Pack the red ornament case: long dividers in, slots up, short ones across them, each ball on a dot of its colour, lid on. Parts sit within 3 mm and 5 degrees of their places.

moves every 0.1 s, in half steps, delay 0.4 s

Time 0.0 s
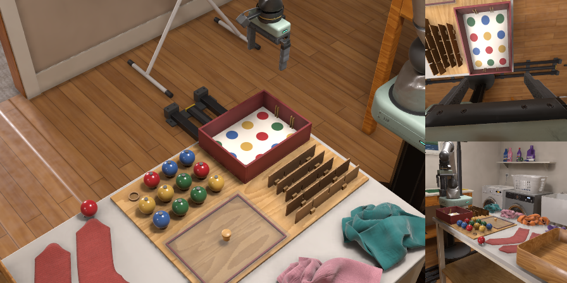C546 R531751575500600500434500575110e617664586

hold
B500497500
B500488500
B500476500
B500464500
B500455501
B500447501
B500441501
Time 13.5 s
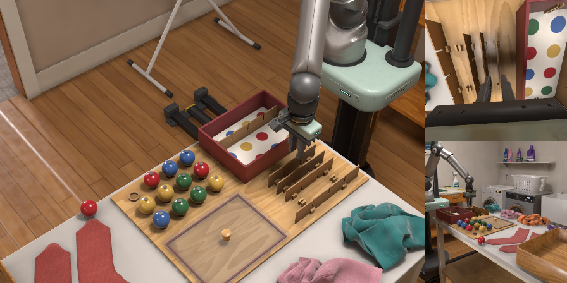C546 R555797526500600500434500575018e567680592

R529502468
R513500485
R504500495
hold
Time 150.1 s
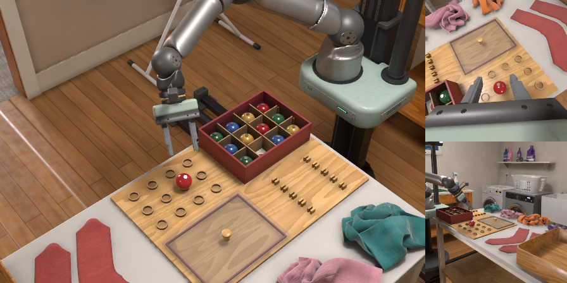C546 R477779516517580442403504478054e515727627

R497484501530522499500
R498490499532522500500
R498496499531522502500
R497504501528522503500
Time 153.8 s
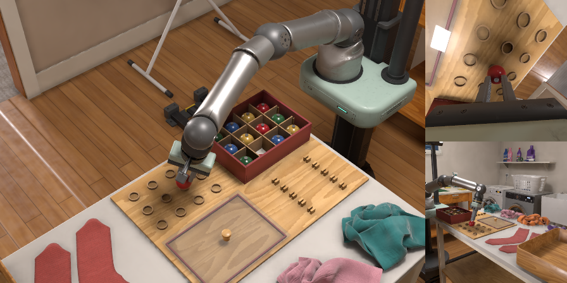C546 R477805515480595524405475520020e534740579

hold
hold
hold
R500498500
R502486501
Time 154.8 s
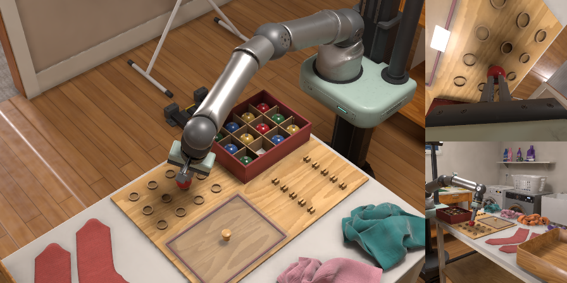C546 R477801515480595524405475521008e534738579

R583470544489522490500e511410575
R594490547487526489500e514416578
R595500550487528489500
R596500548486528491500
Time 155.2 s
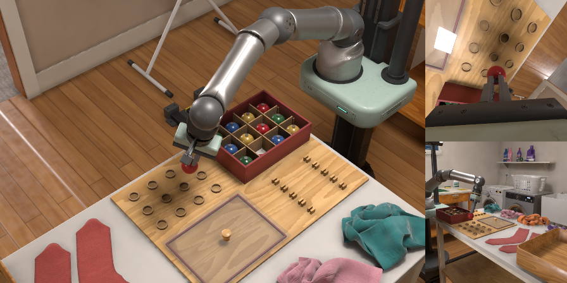C546 R485788519483596522406477527008e537722588

R594500547484528491500
R592500547484528493500
R587504543485528495500
R576508537487526496500
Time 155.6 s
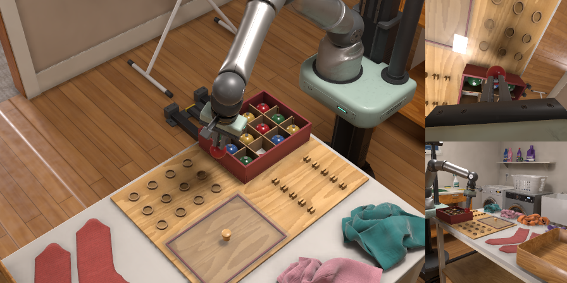C546 R507786531493599513414488549008e543704604

R551516525491516495500
R525520512495508496500
R509516505e496500507
hold
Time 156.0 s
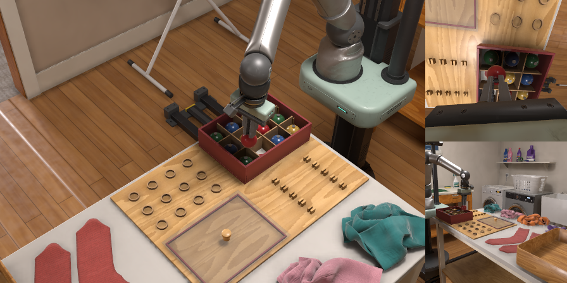C546 R525786539498600504424496565008e555691617

hold
hold
R500512500
R500528500
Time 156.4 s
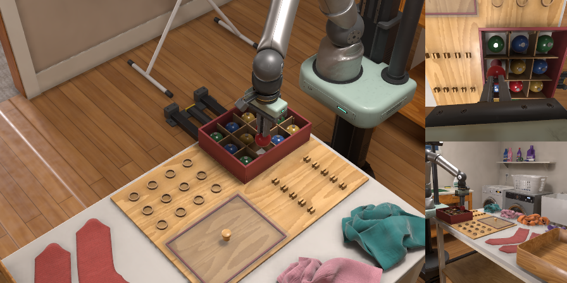C546 R530789542500600500428500569008e556690619

R501548498
R501558498
R498552499
R500534500
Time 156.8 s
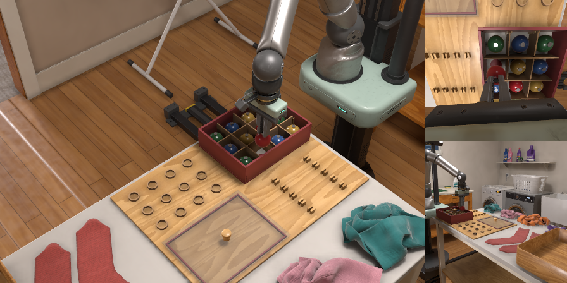C546 R530791542500600500428500569008e555691618

R500516500
hold
hold
R500500500500500500510
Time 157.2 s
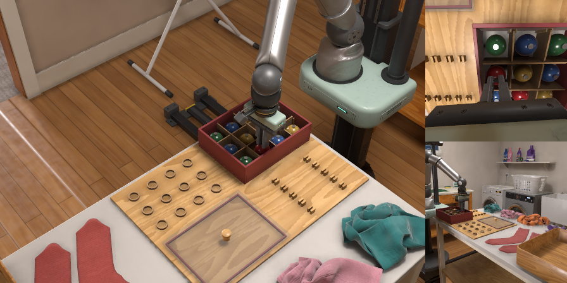C546 R530802542500600500428500569008e551694614

R500500500500500500505
R500498500
R500486500
R499472497
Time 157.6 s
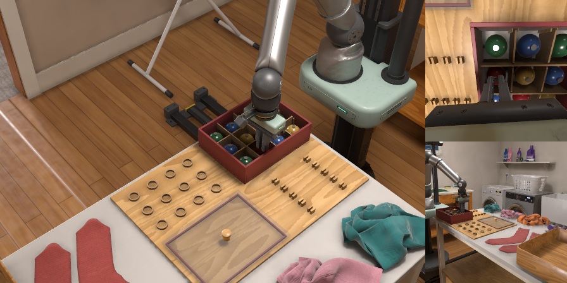C546 R530804542500600500428500569009e551694614

R492460479497498501500
R483458455496494505500
R474474431494492506500
R466492411494490506500
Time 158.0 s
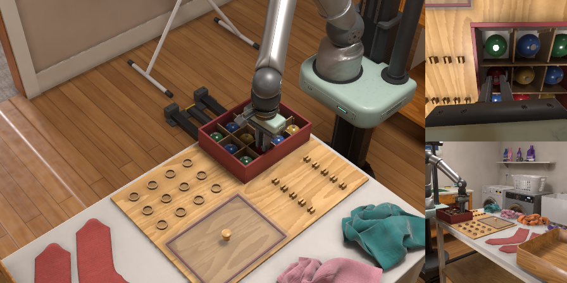C546 R530802542500600500428500569013e552693615

R464502404492490506500e465548447
R466502403491490508500e469548448
R464502404491490508500
R464504402489490507500
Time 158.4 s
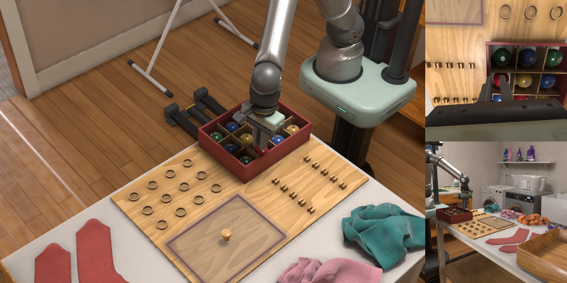C546 R525794530497600496425500566013e549698608

R466502405489488507500
R466502405489488507500
R464506404489490507500
R466508405489490507500
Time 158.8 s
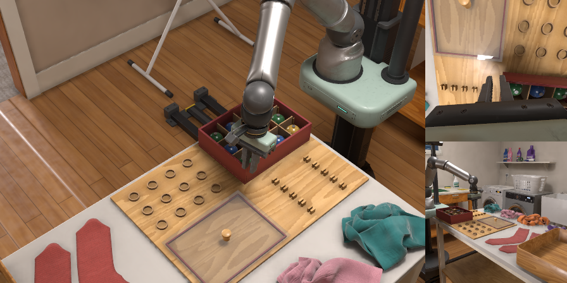C546 R517795509493599490420500560013e543709596

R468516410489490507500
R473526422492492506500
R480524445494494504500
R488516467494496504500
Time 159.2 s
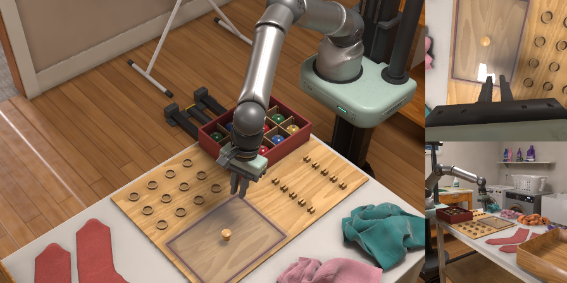C546 R510796488490598482415500553013e542724581

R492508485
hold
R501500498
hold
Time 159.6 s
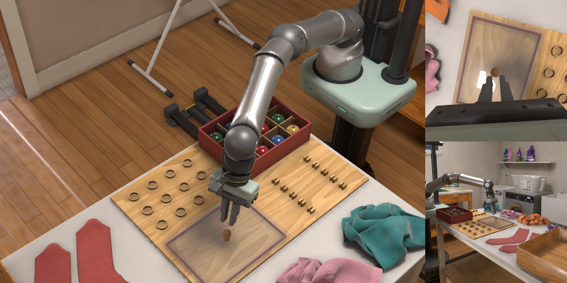C546 R505800473488597477412500548013e544739571

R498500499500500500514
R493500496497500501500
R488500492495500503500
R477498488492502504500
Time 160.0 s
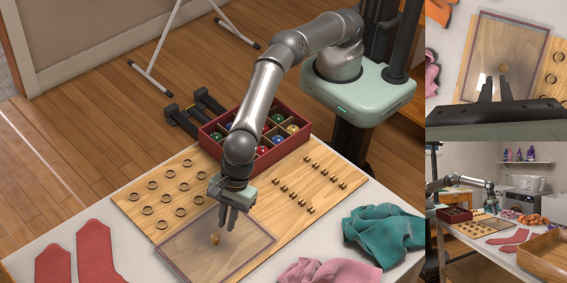C546 R504801472487596476412500548013e544740570

R469498486487504506500
R475500488490502505500
R484500493494502504500
R493502496
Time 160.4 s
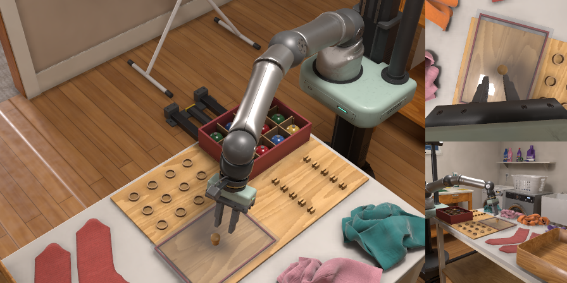C546 R502801471485595474412500548027e544741570

R498498499498500499500
R500498500
hold
hold
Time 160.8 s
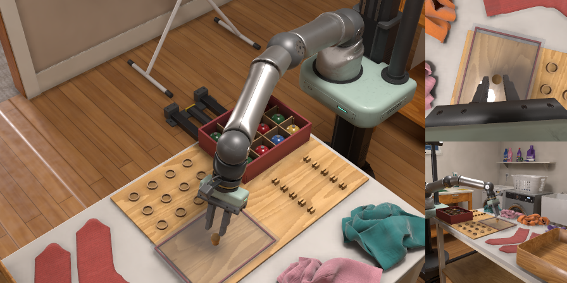C546 R497801468481593468413499550027e543741570

hold
R500510500500500500510
R500522500
R500536500
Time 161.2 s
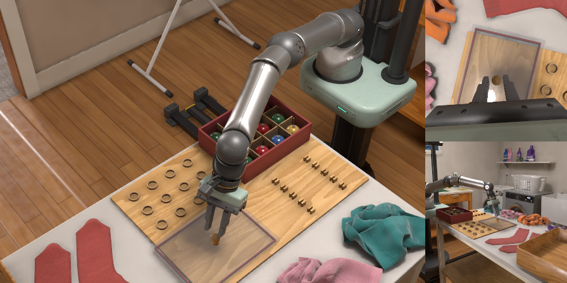C546 R497801468482593468413500550027e543741571

R499544502
R499538502
R500526500
R500512500
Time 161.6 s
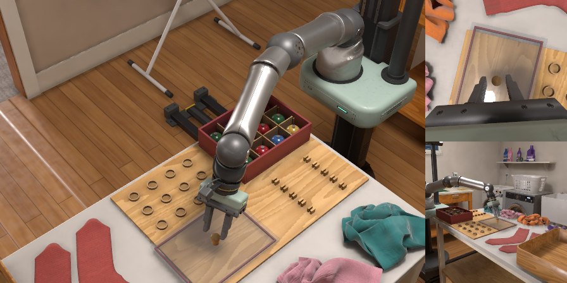C546 R497805468482593468413500550037e542742571

hold
hold
hold
R500500500500500500462
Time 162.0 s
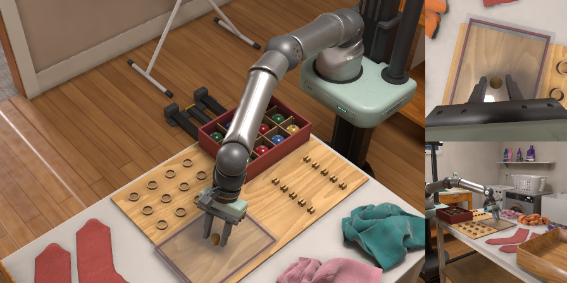C546 R497811468482593468413500550037e541744571

hold
hold
hold
R500498500
R500486500e497498503
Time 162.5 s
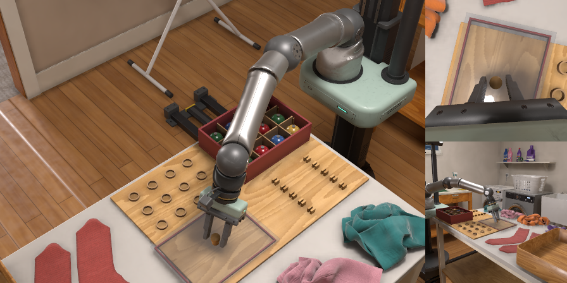C546 R497811468482593467413500550023e541744571

R500468500e499494504
R500442500
R501420503
R506412515
R510422533
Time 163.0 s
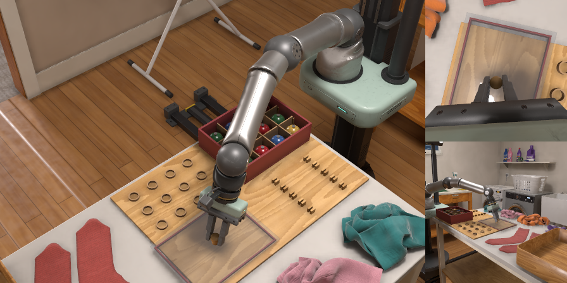C546 R497810469482593468413500550023e541743571

R516450560
R525480584502500501500
R530494596
R532496597503500499500e502420585
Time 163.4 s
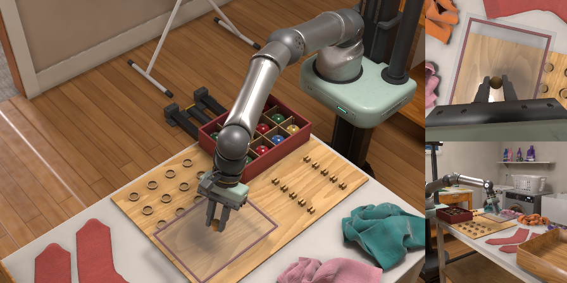C546 R498793471482593468413500550023e542733575

R529496598503500499500
R529498598
R531496598504500499500
R529496598
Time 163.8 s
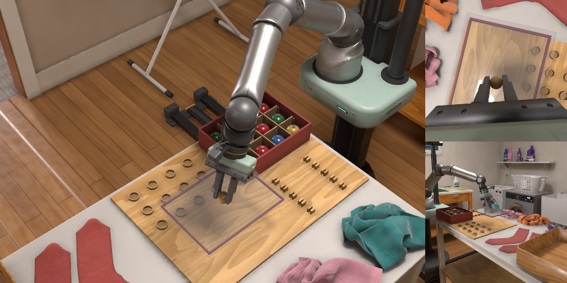C546 R504789492481593468413499550023e542712594

R530496596
R529494598
R529494598503500499500
R530496596
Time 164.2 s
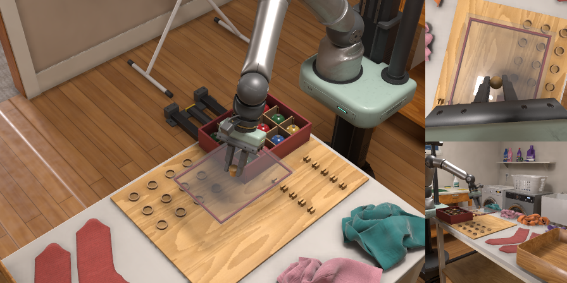C546 R510788511481593470413498550023e548698610

R530496596502500501500e552464559
R530496596504500501500e559466557
R527498591e565472544
R525504580e567478534
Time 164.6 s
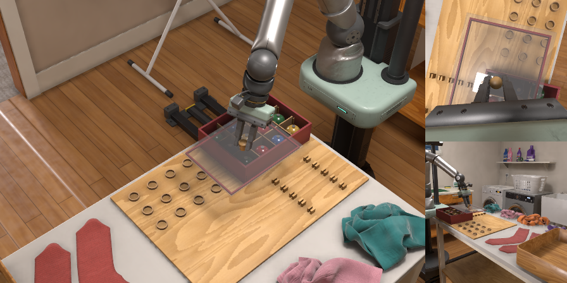C546 R517788533481594470413498550023e559687625

R516512554e539490517
R507520525e507498504
R501514509e494502498
Re496502499
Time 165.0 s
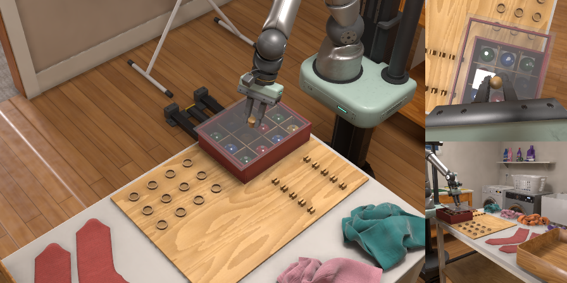C546 R524788555480594472413497550023e573681636

hold
hold
R500508500500498500500
R501516498
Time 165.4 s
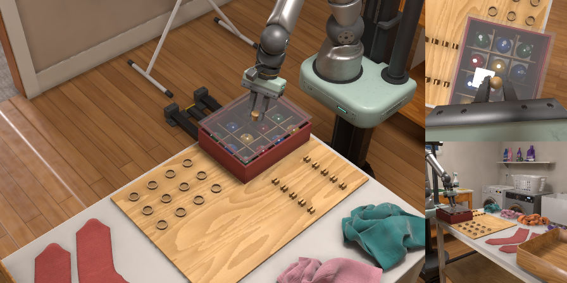C546 R525791559481594472413497550023e574680636

R500512494
R501504492
R499504496498500499500
R498508499494500498500
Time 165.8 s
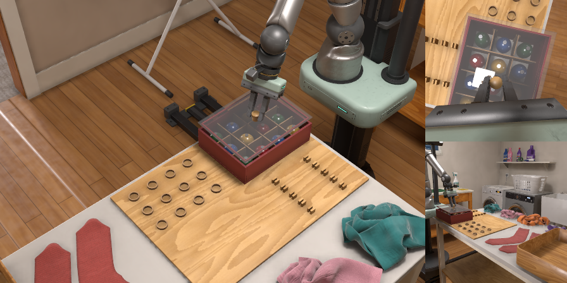C546 R525792559481594472413497549023e572681636

R500508500494500500500
R500508500494498500500
R499508502
hold
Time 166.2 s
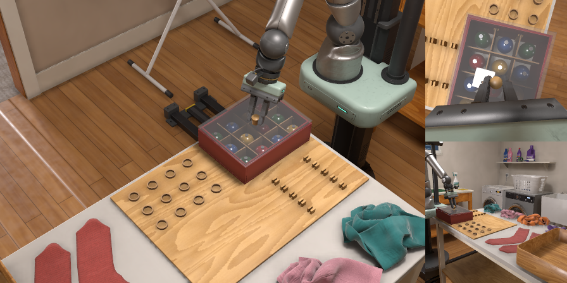C546 R525794558481594471413498549023e570681636

R499504502500500500500
hold
hold
R500504500500500500540
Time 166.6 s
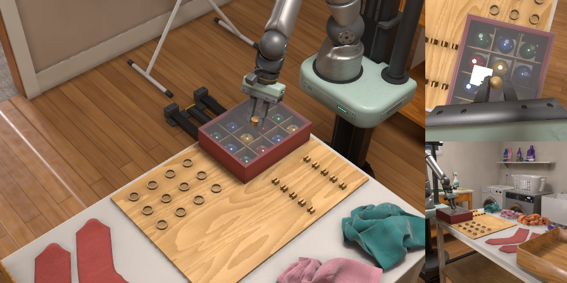C546 R525796558482593467413500549023e569682636

R500504500500500500540
R500504500500500500529
hold
hold
hold
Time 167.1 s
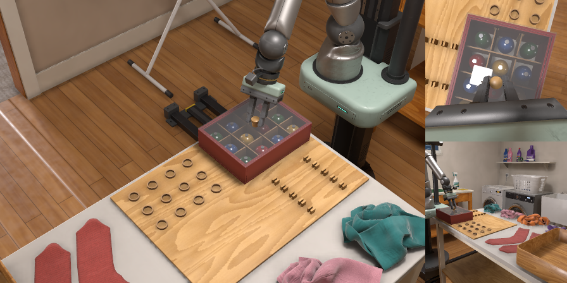C546 R525796558482593467413500549056e569682636

R500492500
R500482500
R499466502
R501444503503500499500
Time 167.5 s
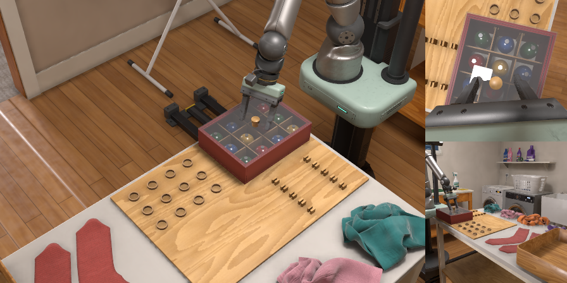C546 R525796558482593467413500549070e569682636

R507432511509500497500
R518430523518500491500
R526436530524500485500
R527446532526500483500
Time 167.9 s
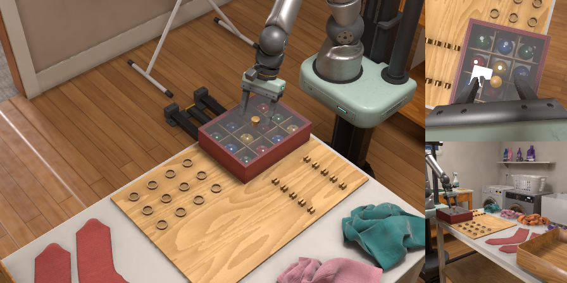C546 R525788558482593468413500549070e575680638

R525454533526500483500
R524460531526500485500
R519468525521500488500
R513480519515500492500
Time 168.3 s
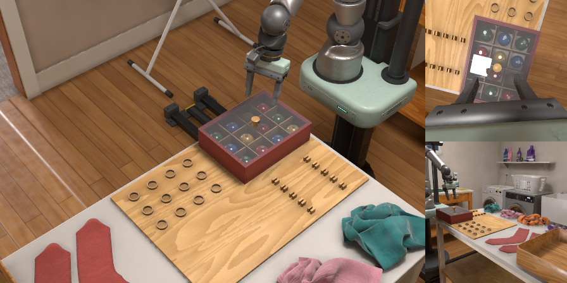C546 R530774564491598484413500549070e588678636

R507490511
R501496503503500499500
R499500502503500499500
hold
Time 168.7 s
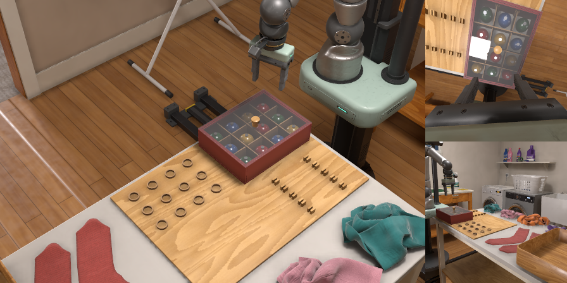C546 R534767570499600499413500549070e589678636

R500500500
hold
hold
hold
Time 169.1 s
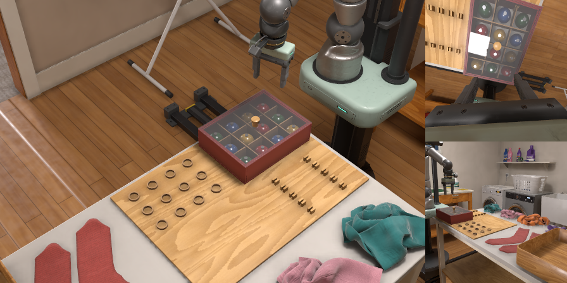C546 R534767570500600500413500549070e588678636

hold
hold
hold
hold
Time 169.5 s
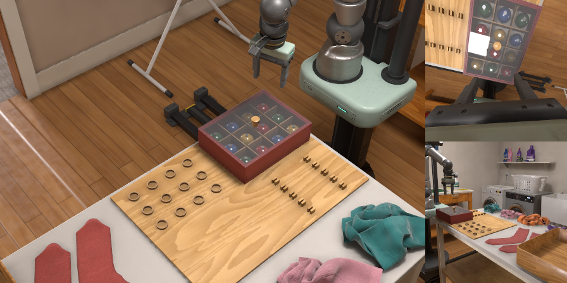C546 R534767570500600500413500549070e588678636

hold
hold
hold
hold
